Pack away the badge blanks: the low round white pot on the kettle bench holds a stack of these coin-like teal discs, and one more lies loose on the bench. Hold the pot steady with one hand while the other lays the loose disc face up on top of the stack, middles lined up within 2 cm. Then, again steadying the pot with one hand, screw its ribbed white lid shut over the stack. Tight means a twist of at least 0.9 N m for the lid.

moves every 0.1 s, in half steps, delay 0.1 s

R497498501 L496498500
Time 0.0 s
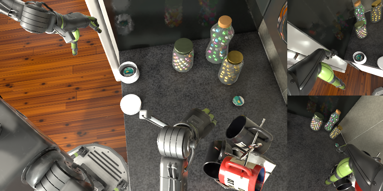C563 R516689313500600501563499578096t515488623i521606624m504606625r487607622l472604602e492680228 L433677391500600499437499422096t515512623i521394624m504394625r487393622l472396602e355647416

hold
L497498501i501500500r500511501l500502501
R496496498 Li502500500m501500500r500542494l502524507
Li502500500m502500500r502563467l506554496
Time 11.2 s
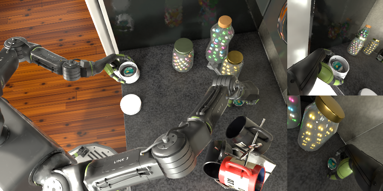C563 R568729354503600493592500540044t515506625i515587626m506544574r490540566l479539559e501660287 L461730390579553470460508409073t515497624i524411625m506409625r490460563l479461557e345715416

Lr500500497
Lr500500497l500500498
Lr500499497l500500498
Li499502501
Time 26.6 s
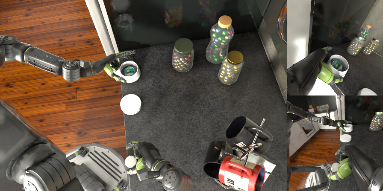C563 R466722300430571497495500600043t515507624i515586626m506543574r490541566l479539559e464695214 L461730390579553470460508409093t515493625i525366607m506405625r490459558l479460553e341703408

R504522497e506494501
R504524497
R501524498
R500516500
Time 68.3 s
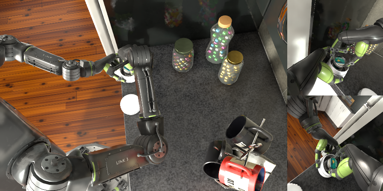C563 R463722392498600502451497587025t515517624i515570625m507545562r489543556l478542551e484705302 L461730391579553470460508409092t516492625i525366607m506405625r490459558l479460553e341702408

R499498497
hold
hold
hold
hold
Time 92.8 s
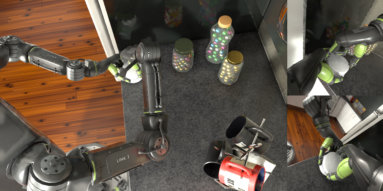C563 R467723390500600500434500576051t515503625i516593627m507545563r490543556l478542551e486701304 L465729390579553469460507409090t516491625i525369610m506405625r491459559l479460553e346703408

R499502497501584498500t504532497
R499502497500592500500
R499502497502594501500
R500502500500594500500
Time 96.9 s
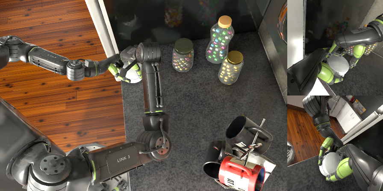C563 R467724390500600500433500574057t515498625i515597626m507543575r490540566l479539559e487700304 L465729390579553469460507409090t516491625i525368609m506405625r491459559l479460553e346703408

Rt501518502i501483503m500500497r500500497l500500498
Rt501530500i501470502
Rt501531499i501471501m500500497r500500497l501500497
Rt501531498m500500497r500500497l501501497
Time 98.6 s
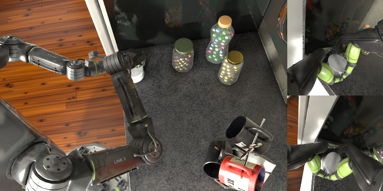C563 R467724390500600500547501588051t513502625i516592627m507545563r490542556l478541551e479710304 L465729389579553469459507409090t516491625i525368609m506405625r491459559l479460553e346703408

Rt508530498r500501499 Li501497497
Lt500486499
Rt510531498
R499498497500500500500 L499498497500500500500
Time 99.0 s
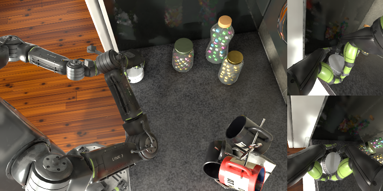C563 R467724390500600500558500581051t511502625i516592627m507545563r490543556l478541551e477711306 L465729390579553469459507409091t515492625i526367608m507405625r491459559l479460553e346703408

Lm499516499
Lt501486499
R498498499
Rt509531498i499474500
Rt505519500i499484501
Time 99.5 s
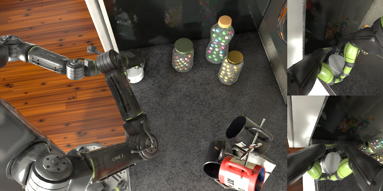C563 R467724390500600499558500582051t513502625i516592627m507545563r490543556l478541551e477710306 L465729390579553468458507409091t515492625i526367609m507405625r491459559l479460553e345703408

Rt501503500i500498500
Rt500498500i501502500
Rt500497500i501503499
Rt501492500i500505499m500499502r500499501l500499501
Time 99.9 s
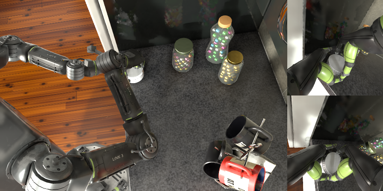C563 R467724390500600500558500581056t512500625i516596627m507545563r490543556l478541551e477710306 L465729389579553468459507409091t516492625i526367609m506405625r491459559l479460553e345703408

Rt503489499i500508498m500499505r500499502l500499504
Rt504489498i499511497m500499506r500500505l500499503
Rt505491497i499506498m500500506r500499504l501499506
Rt504493498m500500506r500499506
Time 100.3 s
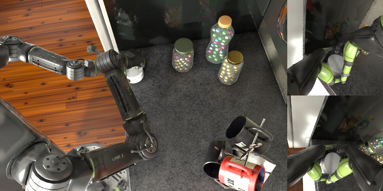C563 R467724390500600500558500581071t514488623i515604624m507544569r490542560l478540555e477710306 L465729389579553469459507409091t516492625i526367609m506406625r491459559l479460553e345703408

Rt504496498m500500505r500499505l501499504
Rt502499499r500499504
Rt499503501r500500502
Rt499504502r500500501
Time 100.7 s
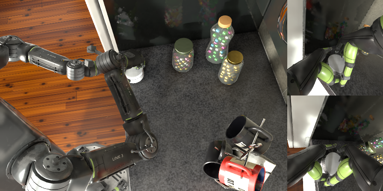C563 R467724390500600500558500581074t517485622i515604624m507544574r490540565l479539559e477710306 L465729390579553469459507409091t516492625i526367608m506406625r491459559l479460553e346703408

Rt500504502r500500501
Rt500504502
Rt499504501
Rt499504501
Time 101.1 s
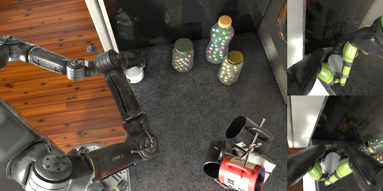C563 R467724390500600500558500581072t516487623i515604624m507544574r490540566l479539559e477710306 L465729390579553469459507409091t516492625i526367608m506406625r491459559l479460553e346703408

Rt498505501
R501498498500492500500t497504501
R499498497500476500500t498504501
R498498499501454498500
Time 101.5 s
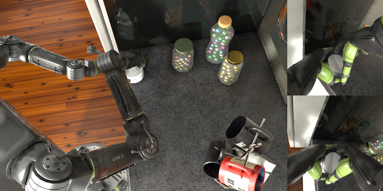C563 R467724390500600499555501584068t513491624i515604624m507544574r490540566l479539559e477710306 L465729390579553469459507409091t516492625i526367608m506406625r491459559l479460553e346703408

R498500499500430500500t502499500
R499500497502410501500t502497500
R499498497502398501500
R496498498501394503500t501499500
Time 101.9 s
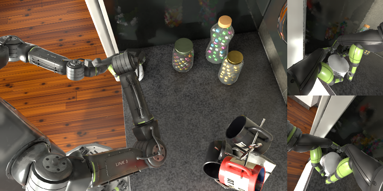C563 R468724390501600500493500600070t514489623i510605623m507544574r490540566l479539559e485706299 L465729390579553469460507409092t516492625i525366607m505406626r491459559l479460553e345703408

R491498500501402503500
R482502499498416504500i506498502
R485506499497438501500i506501501
R496500500500464500500i504502500
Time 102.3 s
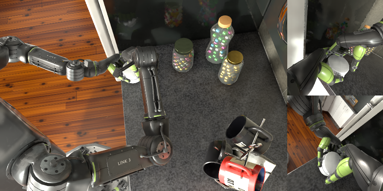C563 R467724391500600500439500580069t515490624i516603625m507544574r490540566l479539559e488700302 L465729390579552469460507409092t517493625i526366608m505407626r491459559l479460553e346703407

R496498498500484500500
Ri501502500
hold
hold
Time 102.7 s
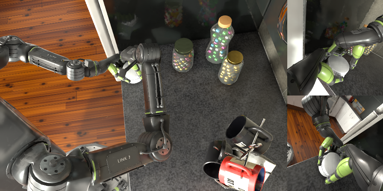C563 R467724390500600501434499575069t515490624i516603625m507544574r490540566l479539559e488699303 L465729389579553469459507409091t517493625i526367608m506407626r491460559l479460553e346703408

Ri501502499
Rt500505501i500498501
Rt500507501i499495501
hold
Rt500504500i499495500
Rt500499500i500496500
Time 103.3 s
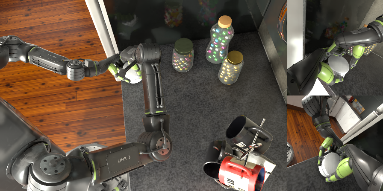C563 R467724391500600501434500575060t515496624i515598626m507544574r490540566l479539559e488699303 L465729389579553469459507409091t517493625i526367608m506407626r491460559l479460553e346703408

R499498497i500496500
Ri500496500
Ri500496500
Ri500497500
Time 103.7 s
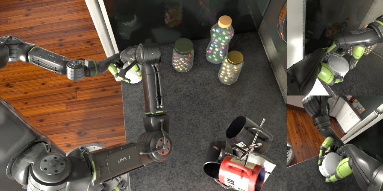C563 R467724390500600500434500575058t515494624i515591626m507544574r490540566l479539559e488699303 L465729389579553469459507409092t517493625i526367608m506407626r491460559l479460553e346703408

Ri500497500
Ri500497500
Ri500496500
Rt500510501i500492500r500500499
Rt500523502i501480499m500500497r500500497l500501498
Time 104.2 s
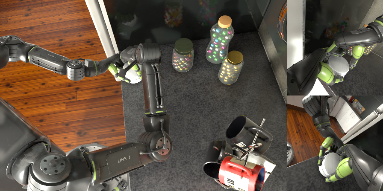C563 R467724390500600500434500575056t515495625i515589626m507544574r490540566l479539559e488699303 L465729389579553469459507409092t517493625i526366608m506407626r491460559l479460553e346703408

Rt501534500i502469496l501500497
Rt501532500i502468496m500500497r500500497l501500497 L498498499
Rt502533499i503466495m500500497r500500497l501501498
Rt502532499m500500497r500500497l501500498
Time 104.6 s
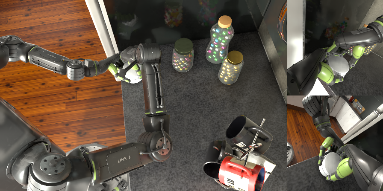C563 R467724390500600500434500575052t515499625i515588625m507544570r490540562l479540556e488699303 L465729390579553469459507409092t517493625i526366608m506407626r491460559l479460553e346703408

R498498499500502500500m500500497r500500497l500500498
R498498499500526500500
R498498499500558500500m500500497r500501497l500500498
R499496497500576500500
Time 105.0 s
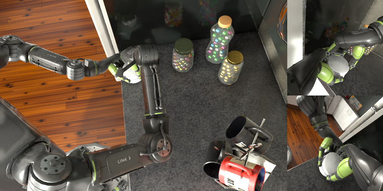C563 R467724391500600500445500583052t513499625i516588626m507544567r490540559l479540554e488700302 L465729390579553468459507409092t516493625i526366607m506407626r491460559l479460553e346703408

R499496497500578500500
R498496499500580500500t507531499i501467495m500501498r500501498l500501499
R500496500500580500500e475526509
R497496501500564500500
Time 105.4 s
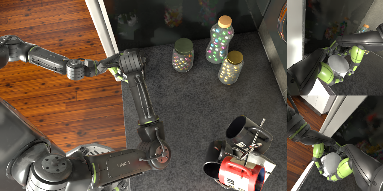C563 R467724390500600500506500600052t513500625i517589626m507545564r490541557l478540552e485706299 L465728389579553468458507409092t516493625i526366607m506407626r491460559l479460553e345703408

R497496501500542500500t506531499i501466495m500500499r499501499l500501499
R496496498500530500500
R496496498500528500500
R496496498500526500500
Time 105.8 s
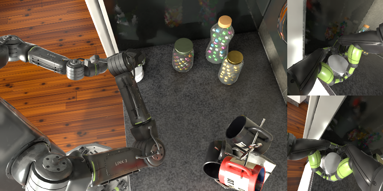C563 R467724390500600501530499596052t514500625i515588625m507545563r490542556l478541551e482708300 L465728390579553468459507409092t516493625i526366607m506407626r491460559l479460553e345703408

R498496499500526500500
R498496499498518499500
hold
hold
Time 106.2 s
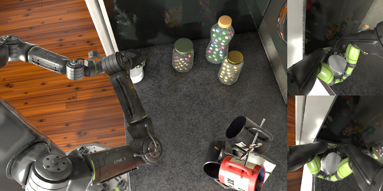C563 R467724390500600500543500590052t513500625i515588625m507545563r490542556l478541551e480709303 L465728390579553468459507409092t516493625i526366607m506407626r491460559l479460553e345703408

Rt507531499r500501500
Rt506526500i501471497
Rt502511501i500488500
Rt500499500i500501500r500499500
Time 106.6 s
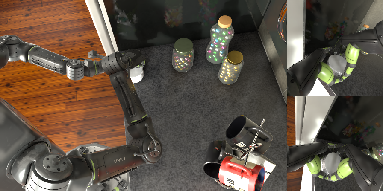C563 R467724390500600500543500590053t514499625i515589625m507545563r490543556l478541551e480709303 L465728390579553468459507409092t516493625i526366607m506407626r491460559l479460553e345703408

Rt500497500i501503500
Rt500496500i500504500
Rt501492499i500508500m500499504r500499503l500500502
Rt502494499i500509500m500499506r500499504l500499503
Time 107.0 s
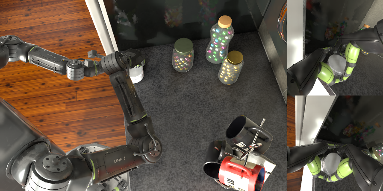C563 R467724390500600500543500590061t513494624i515595626m507545564r490542557l478541551e480709303 L465729390579553469459507409092t517493625i526366607m506407626r491460559l479460553e346703408

Rt502498500i500507499m500500506r500499507l501498506
Rm500500506r500499506
Rm500500505l500500503
Rm500499504r500500502l500500502
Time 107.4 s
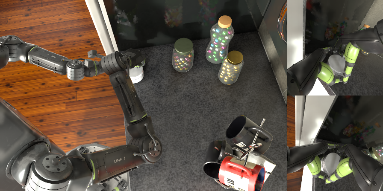C563 R467724390500600500544500590066t515491624i515602625m507544572r490540564l478539557e480709303 L465729390579553469459507409092t517493625i526366607m506407626r491460559l479460553e346703408

R499498497500492500500r500500502
R498498499500482500500
R498498499500464500500l501500501
R499498497500444500500
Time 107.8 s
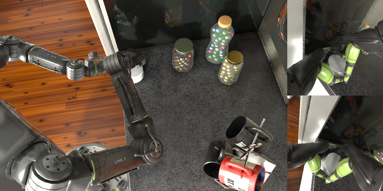C563 R467724391500600500530500595066t515492624i515602625m507543574r490540566l479539559e481708302 L465729390579553469459507409092t517493625i526366607m506407626r491460559l479460553e346703408

R499498497500426500500
R496498498502414501500
R494498499501414503500i503499501
R488500498499420502500i505497502
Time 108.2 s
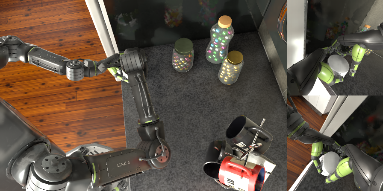C563 R469723390501600501482500598067t515492624i510604623m507543574r490540566l479539559e486704298 L465729390579553470460507408093t517493625i525364606m505407626r491460559l479460553e345703408

R481502497498436504500i506496502
R488504498497456501500i506499501
R496498500500478500500i504501500
R496498498500492500500
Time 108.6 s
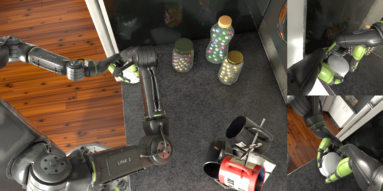C563 R467724390500600500446500584064t515492624i516599626m507543574r490540566l479539559e488700301 L465729390579552469460507409093t517494625i526365607m506407626r491460559l479460553e345703407

Ri501502499
Ri500503499
Rt500503500i498499500
Rt500505500i498495500
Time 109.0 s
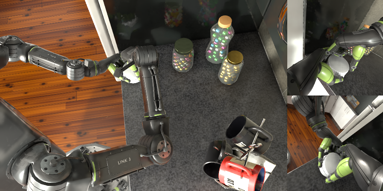C563 R467724390500600500444500583063t515493624i517599626m507543574r490540566l479539559e488700301 L465729390579553469459507409092t517493625i526365607m506407626r491460559l479460553e345703408

Rt500505500i498495500
Rt500505500i499496500
Rt500505500i499497500
Rt500499500i499497500
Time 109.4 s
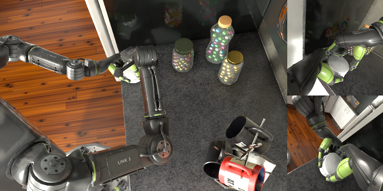C563 R467724390500600500444500583055t515498624i516593626m507543574r490540566l479539559e488700301 L465729390579553468459507409092t517493625i526365607m506406626r491460559l479460553e345703408

Rt500499500i499497499
Rt500511501i500494500
Rt501526500i501483500m500500497r500500497l500500498
Rt502537498i502471498
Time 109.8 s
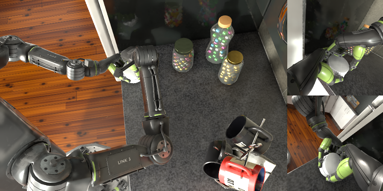C563 R467724390500600500444500583053t515499624i515590625m507543574r490540566l479539559e488700301 L465729390579553468459507409092t517493625i526365607m506406626r491460559l479460553e346703408

Ri502469498m500500497r500500497l501500497
Rt501535496i502466496m500500497r500500497
Rm500500497r500500497l501500498
Rm500500497r500500497l500500498
R498496499500502500500m500500497r500500497l500500498
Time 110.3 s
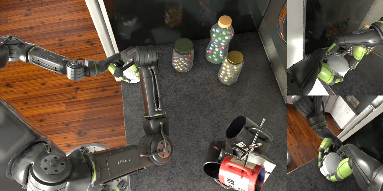C563 R467724390500600500444500583050t515501624i515590626m507543568r490540561l479540555e488700301 L465729390579553469459507409092t517492625i526365607m505406625r491460559l479460553e345703408

R498496499500518500500
R498496499500540500500t502535497m500500497r500501497l500501498
R498496499500554500500
R500496500500558500500
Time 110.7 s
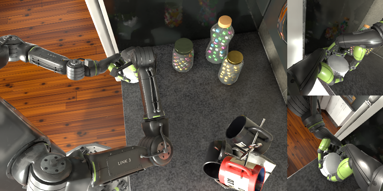C563 R467724390500600500461500592050t512501624i516590626m507543565r490540558l479540553e488702299 L465728390579553468459507409092t517492625i526365607m506406626r491460559l479460553e345703408

R500496500500546500500t506535497i502467496m500501498r500501499l500501499
R500498500501532498500
R500498500501524498500
R500496500500522500500i501467496m500501500r499501499l500501499
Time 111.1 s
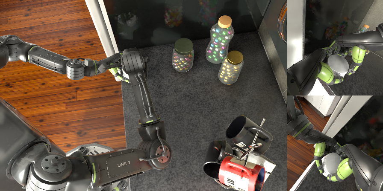C563 R467724390500600501489499599051t513501624i516590626m507544563r490541557l478541552e487704298 L465728390579553468459507409093t516493625i526365606m506406626r491460559l479460553e345703408

R498496499500520500500
R498496499500520500500
R498496499500532500500
R498496499500548500500
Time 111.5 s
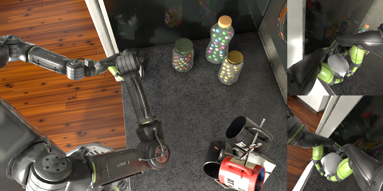C563 R467724390500600501502499600051t514501624i516590626m507545563r490542556l478542551e486705298 L465728390579553468459507409092t516492625i526365607m506406626r491460559l479460553e346703408

R498496499500556500500t508535497r500501500
R500496500500556500500
R499498497500488500500t514535497i499467496 L498498499500500500500
hold
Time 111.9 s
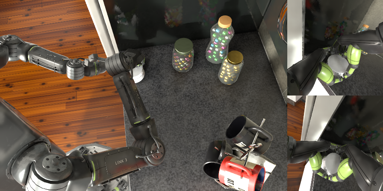C563 R467724390500600501536499593051t509502624i516590626m507545563r490543556l478542551e483708300 L465728390579553467458507410091t515492625i526366607m507406626r491460559l479460553e345702408

hold
Rt504536497
hold
Lt501490500i500498498m500510500
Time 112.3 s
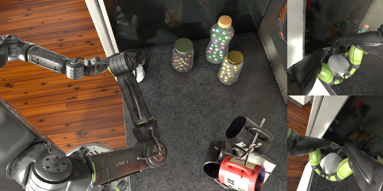C563 R467724390500600501522499598051t517501624i513590625m507545563r490543556l478542551e484707300 L465728390578553467458507410091t515493625i526366607m506407625r491460559l479460553e345702408

Lt500497500i500499499m500503500
Lt500502500i500499500m500499500
Lt500503500m500497500
Rt503535497 Lt500506499i500502501m500495500
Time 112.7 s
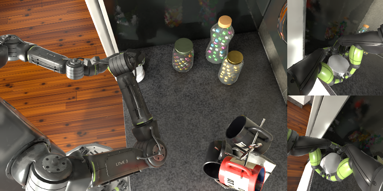C563 R467724390500600501522499598051t517501624i513590625m507545563r490543556l478542551e483707300 L465728390578553467458507410094t515495625i526366607m506406625r491460559l479460553e345702408

Lt501517498i499513510m500487500r500500502l500500502
Li499519513r500502503
Rt499535497 Li499515510m500495500r500502503
Lt500502500i499516508m500501500r500500502l500500502
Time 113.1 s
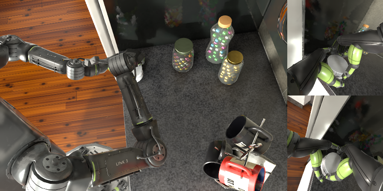C563 R466724390499600501522500598051t518501624i513590625m507545563r490543556l478542551e483707300 L465728389579553468458507409096t515511623i525379617m506393625r491461561l479460555e345703408

Li499515507r500500502
Li499516507l500500502
Rt499536497 L499498493i500515506r500500502l500500502
Li500515505
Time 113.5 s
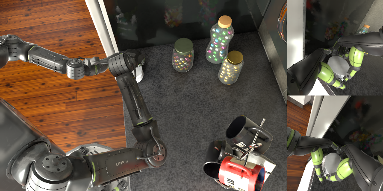C563 R466724390499600500522500598052t517500624i513589626m507545563r490543556l478542551e483707300 L465728390579553468459507409096t515511623i524388622m506395625r491461563l478460557e345702408

Li500514505r499499502l500501502
Li500513504
hold
R500494504 Li500512504
R500490504 L498498487
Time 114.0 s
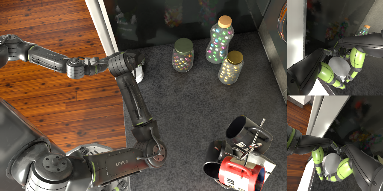C563 R466724390499600500522500598052t515499624i514588626m507545563r490543556l478542551e483707299 L465728391579553468459507409096t515511623i523394624m506395625r490460566l478461559e345702408

R500486504 L495498488501502498500
R500478504t499538497i504471497 L493496487500502496500i501511503
R500470504501496498500 L490496490497502494500
R500462504501488498500 L489494492492500489500i501508502
